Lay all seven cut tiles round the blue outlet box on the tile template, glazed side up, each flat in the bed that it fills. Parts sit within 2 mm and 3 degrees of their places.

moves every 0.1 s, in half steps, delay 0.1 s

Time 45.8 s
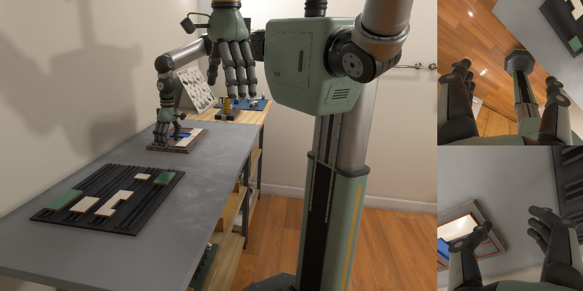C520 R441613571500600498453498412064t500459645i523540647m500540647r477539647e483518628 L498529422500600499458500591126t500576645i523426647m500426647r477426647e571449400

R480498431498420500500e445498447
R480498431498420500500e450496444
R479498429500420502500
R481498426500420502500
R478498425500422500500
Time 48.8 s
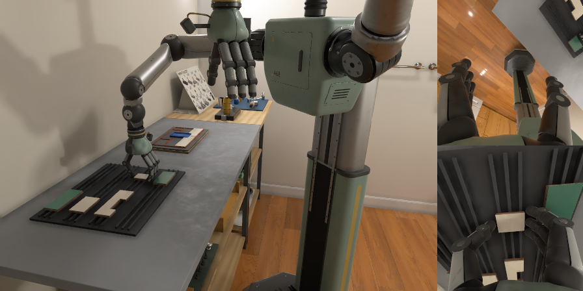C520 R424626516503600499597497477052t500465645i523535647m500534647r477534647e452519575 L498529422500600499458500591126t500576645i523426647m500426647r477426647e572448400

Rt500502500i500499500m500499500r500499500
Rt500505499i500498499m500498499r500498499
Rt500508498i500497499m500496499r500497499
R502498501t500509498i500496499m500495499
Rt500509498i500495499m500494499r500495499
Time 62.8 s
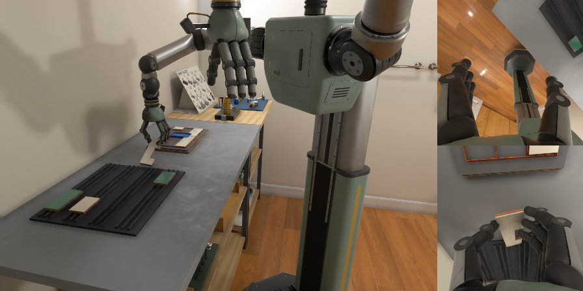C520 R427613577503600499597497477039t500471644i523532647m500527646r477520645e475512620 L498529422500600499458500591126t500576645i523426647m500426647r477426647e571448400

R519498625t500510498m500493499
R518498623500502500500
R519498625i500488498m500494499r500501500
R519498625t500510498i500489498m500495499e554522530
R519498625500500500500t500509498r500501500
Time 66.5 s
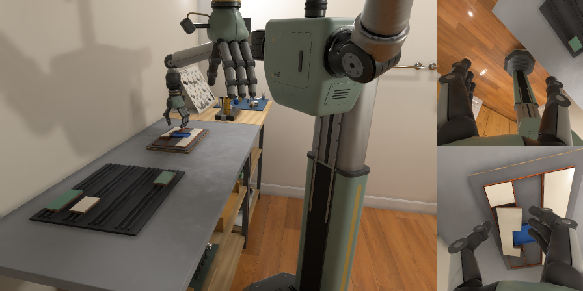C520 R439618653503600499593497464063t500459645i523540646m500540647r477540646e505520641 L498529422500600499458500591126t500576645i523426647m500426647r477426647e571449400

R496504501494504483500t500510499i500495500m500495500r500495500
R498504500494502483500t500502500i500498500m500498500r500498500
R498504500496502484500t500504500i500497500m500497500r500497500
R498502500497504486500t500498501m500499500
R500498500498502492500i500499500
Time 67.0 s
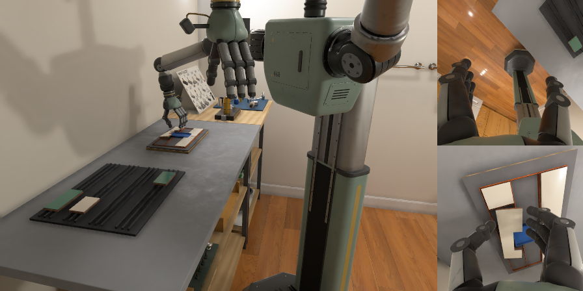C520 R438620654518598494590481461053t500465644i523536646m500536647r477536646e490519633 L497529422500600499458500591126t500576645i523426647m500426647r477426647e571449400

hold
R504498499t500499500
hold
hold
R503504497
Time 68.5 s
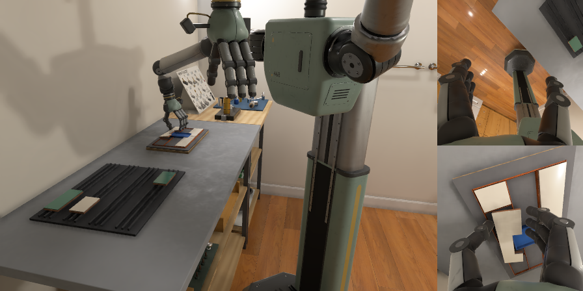C520 R439622653520598494588480458057t500461645i523536646m500535647r477535646e487520631 L498529422500600499458500591126t500576645i523426647m500426647r477426647e572448400

R506504499
hold
Rt500505500
Rt500501500i500497500m500496500r500497500
Ri500495500m500495500r500495500
Rt500499500i500495500m500495500r500495500
Rt500499500i500495500m500495500r500495500
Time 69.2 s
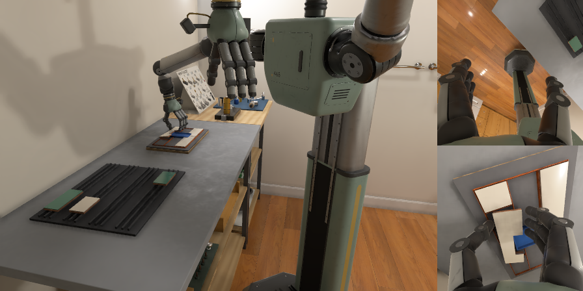C520 R439623653519598494588480458054t500461645i523533647m500533647r477533647e487521631 L498529422500600499458500591126t500576645i523426647m500426647r477426647e571448400

Rt500501500i500495500m500495500r500495500
Rt500504500i500499500m500499500r500499500
Rt500507499i500499499m500499499r500499499
hold
Rr500499500
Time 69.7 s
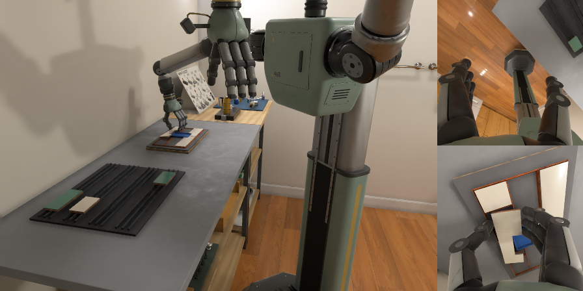C520 R439623653519598494588480458049t500461645i523528646m500528647r477529646e487521631 L498529422500600499458500591126t500576645i523426647m500426647r477426647e571448400

hold
Rt500505500
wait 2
R508498498
R508494498
R508494498500498498500
R510496498
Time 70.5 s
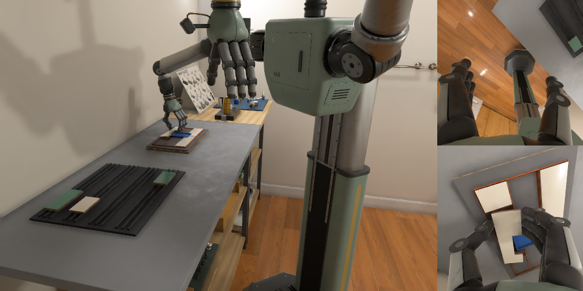C520 R439623653519598494588480458049t500461645i523528646m500528646r477529646e487521631 L497529422500600499458500591126t500576645i523426647m500426647r477426647e572449400

R511496495500498498500
R511496495500496498500
R511498495
R508500498t500506499i500499500m500499500
Rt500504500i500501501m500500501r500501500
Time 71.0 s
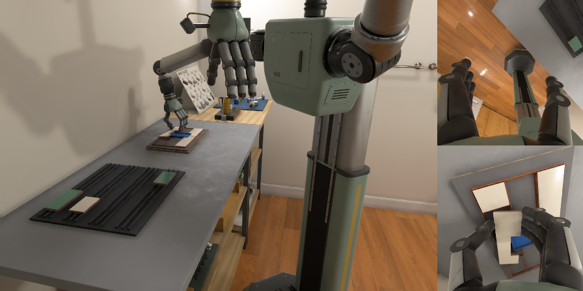C520 R440622652520598494589479460047t500463645i523529646m500528646r477528646e488520632 L498529422500600499458500591126t500576645i523426647m500426647r477426647e572449400

Rt500501500i500504501m500504501r500504500
Rt500499500i500506500m500506500r500507500
Rt500498500i500505500m500506499
hold
Rm500502500
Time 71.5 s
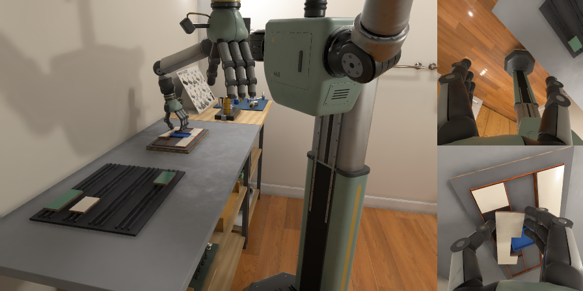C520 R441623652521598494589479460052t500464645i523534646m500534646r477534646e488520631 L497529422500600499458500591126t500576645i523426647m500426647r477426647e572449400

hold
hold
hold
R501498498500508502500
R501498498502516501500
R502498500502518501500
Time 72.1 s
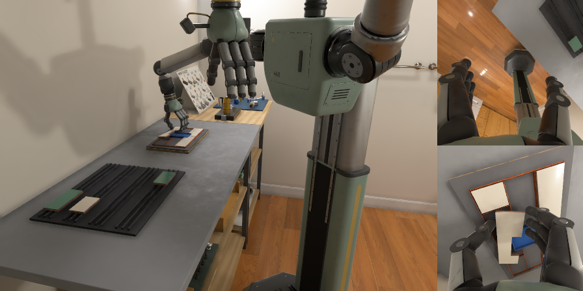C520 R440623652520598494588479456055t500463645i523535646m500536646r477535646e488520632 L497529422500600499458500591126t500576645i523426647m500426647r477426647e572449400

R500500500502516501500
hold
R501500498
hold
Rt500503500i500497500m500497500r500497500
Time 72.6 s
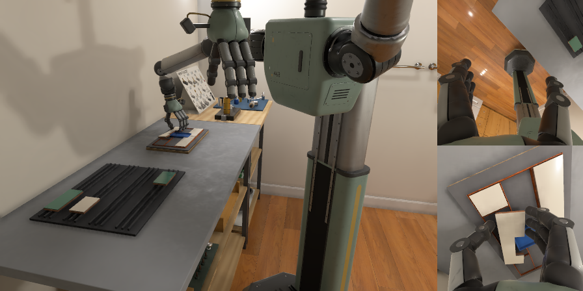C520 R440623653519598493584480449055t500463645i523535646m500536646r477535646e488520632 L497529422500600499458500591126t500576645i523426647m500426647r477426647e572449400

Rt500505500i500495500m500495500r500495500
hold
Rt500504500i500495500m500495500r500495500
R504498499500502500500t500499500i500500501m500495500r500501500
Rt500501500i500499500m500500501r500499500
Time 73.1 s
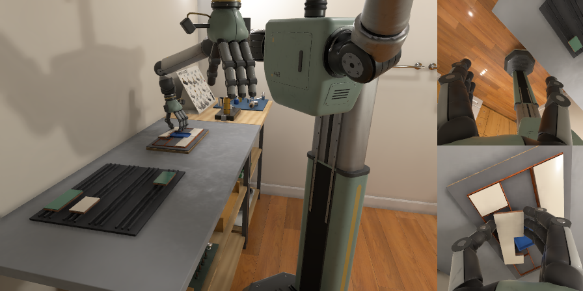C520 R440623653519598493584480449047t500466645i523531647m500531647r477531647e488521632 L498529422500600499458500591126t500576645i523426647m500426647r477426647e572449400

Rt500510498i500496499m500497499r500496499
Rt500520495i500490498m500492498r500490498
Rt500525493i500488497m500488497r500487497
Ri500488497
Ri500486497m500487497r500487497
Rt500522493i500487497
Rm500488497
hold
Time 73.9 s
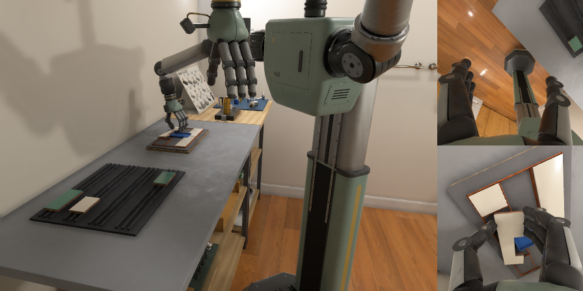C520 R440623653519598493583480448044t500468644i523530647m500530646r477530646e488521632 L498529422500600499458500591126t500576645i523426647m500426647r477426647e572449400

Rt500521494r500488498
R501494498
R501486498i500488498
R502484500501496504500
R500488500502490508500
R498492500502484510500
R496494501503480512500
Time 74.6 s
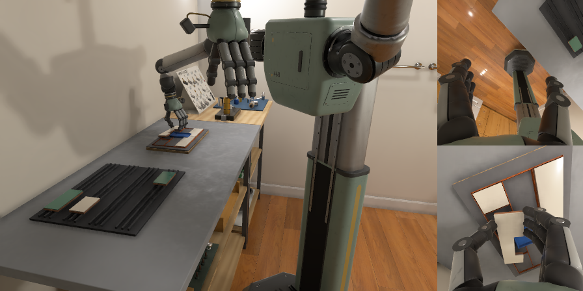C520 R440621653516599495586484452044t500468644i523530647m500530646r477530647e491520634 L497529422500600499458500591126t500576645i523426647m500426647r477426647e572449400

R497496503502476516500
R497496503502476516500
R497496503501478514500
R496498501501482512500
R498498500502488510500t500520495m500489498
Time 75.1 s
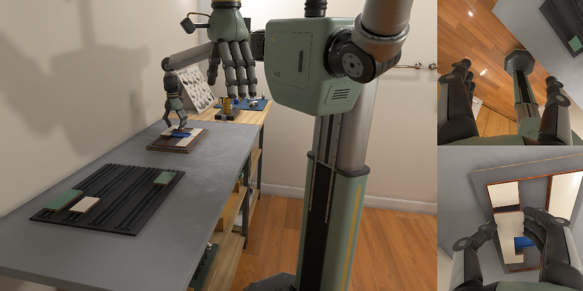C520 R438621654504600499596496471044t500468644i523530647m500530646r477530647e500519639 L498529422500600499458500591126t500576645i523426647m500426647r477426647e572449400

hold
hold
hold
R502498500496500501500
R504500499
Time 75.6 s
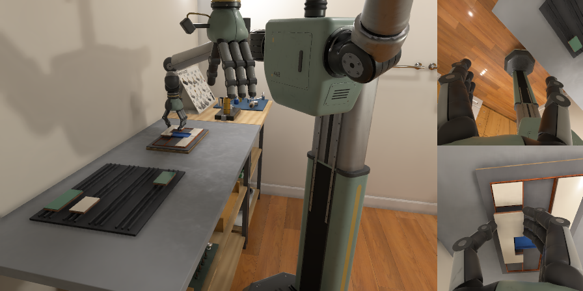C520 R437621654501600500597499474045t500468645i523530647m500530647r477530647e503519640 L497529422500600499458500591126t500576645i523426647m500426647r477426647e571449400

R504502501496500501500
R504504499t500518495i500490498m500491498r500490498
R504506499t500516496i500492498m500492498r500491498
R501508498t500512498i500494499m500494499r500494499
R502506500t500504500i500498500m500498500r500498500
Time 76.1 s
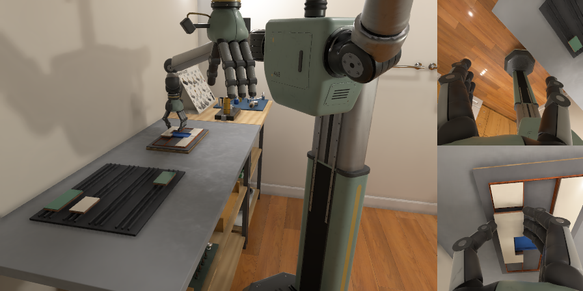C520 R437623654500600497597499475045t500468645i523530647m500530647r477530647e502519640 L498529422500600499458500591126t500576645i523426647m500426647r477426647e571449400

R502504500t500499500i500501500m500501500r500501500
R504502499
R504502499i500501500m500501500r500501500
R504500499t500500499i500501500m500501500r500501500
Rt500497500i500503500m500503500r500503500
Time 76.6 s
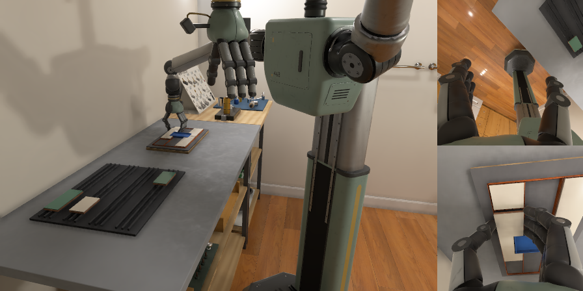C520 R437625654500600497597499475049t500465645i523532647m500532647r477532647e501519639 L498529422500600499458500591126t500576645i523426647m500426647r477426647e571449400

Rt500493500i500508500m500506500r500507500
Rt500492500i500508500m500507500r500507500
Rt500495500m500506500
hold
R502488500
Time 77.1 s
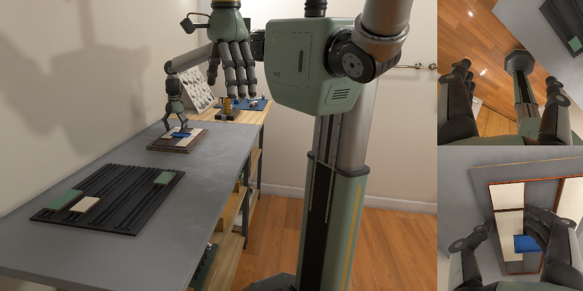C520 R437625654500600497597499475063t500459645i523540647m500539647r477539647e501519639 L498529422500600499458500591126t500576645i523426647m500426647r477426647e571449400

R501470498
R504454481
R506442454e523504509
R507448422
R506468394
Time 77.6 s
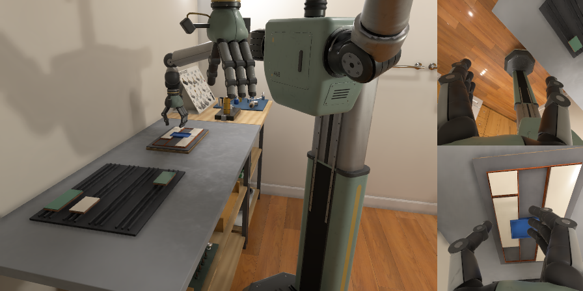C520 R437615647500600497597499474064t500459645i523540647m500540647r477539647e506519641 L498529422500600499458500591126t500576645i523426647m500426647r477426647e571448400

R509488381501500498500
R506496377
R506500375500498498500
R508500375
R508498377
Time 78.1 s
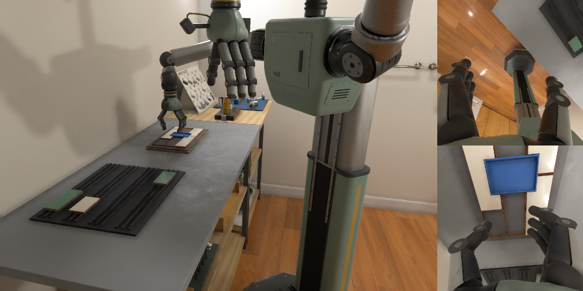C520 R439613615501600499597499475064t500459645i523540647m500540647r477539647e504519641 L497529422500600499458500591126t500576645i523426647m500426647r477426647e571448400

R508496377500500500500
R509498379500498500500
R506498377
R506498375e422488448 Le498500500
R506498377500500498500
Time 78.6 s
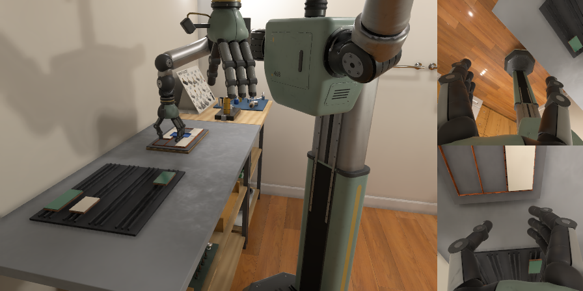C520 R441613581501600499597499476064t500459645i523540647m500540647r477539647e490518633 L498529422500600499458500591126t500576645i523426647m500426647r477426647e571448400

R506496377
R511500378500498498500
R508498377500498500500
R507498379
R507498379500500500500
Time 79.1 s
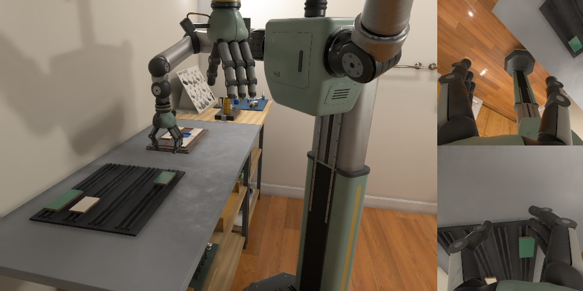C520 R442613548502600499597498477064t500459645i523540647m500540647r477539647e469515614 L497529422500600499458500591126t500576645i523426647m500426647r477426647e571448400

R508498377e441498395
R507502390500498500500e453498396
R506504404e466504407
R506510427e473508430
R505516458
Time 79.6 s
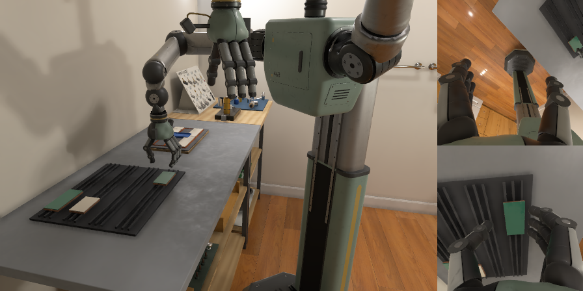C520 R444614518502600500597498477064t500459645i523540647m500540647r477539647e455515587 L498529421500600499458500591126t500576645i523426647m500426647r477426647e572448400

R504516483
R503508495
hold
hold
R500498502500500500500
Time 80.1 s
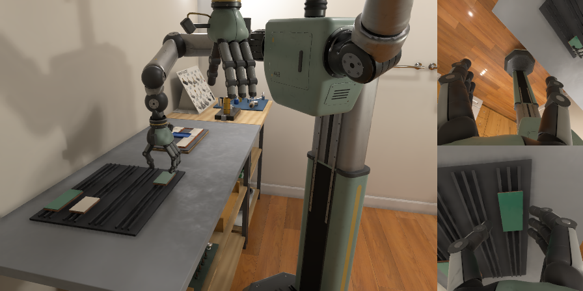C520 R444617514502600500597498477064t500459645i523540647m500540647r477539647e453517581 L498529422500600499458500591126t500576645i523426647m500426647r477426647e572448400

R502504500t500502500i500499500m500499500r500499500
R506512501t500505500i500497500m500497500r500497500
R506522501t500503500r500498500
R506530501t500504500r500498500
R506534501t500501500
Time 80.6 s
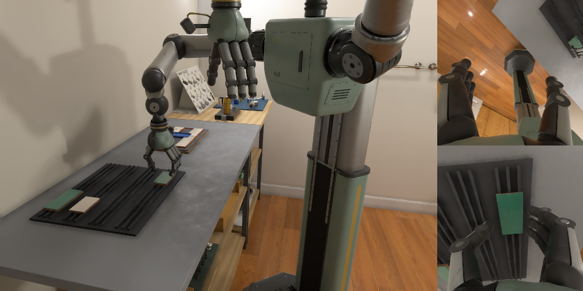C520 R444620514502600500597498477059t500461645i523538647m500538647r477538647e453519581 L498529422500600499458500591126t500576645i523426647m500426647r477426647e572448400

R504530499t500502500i500499500m500499500
R502520500t500508499i500495499m500496499r500495499
R503508503t500503500i500497500m500497500r500497500
R503502505t500505500i500495500m500495500r500495500
Rt500504500i500495500m500495500r500495500
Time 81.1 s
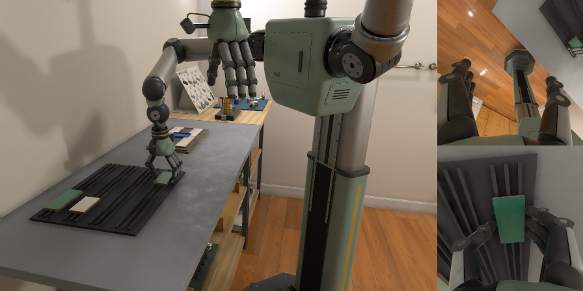C520 R445626514502600500597498477051t500466645i523534646m500535646r477534647e453522580 L498529422500600499458500591126t500576645i523426647m500426647r477426647e572448400

Ri500495500m500495500r500495500
Rt500504500i500498500m500498500r500498500
Rt500512497i500495499m500495499r500495499
Rt500520494i500491498m500492498r500491498
Rt500518495i500492498
R502500501i500491498m500491498r500491498
Rt500516496
Rt500515497i500492499m500492499
Rm500493499r500492499
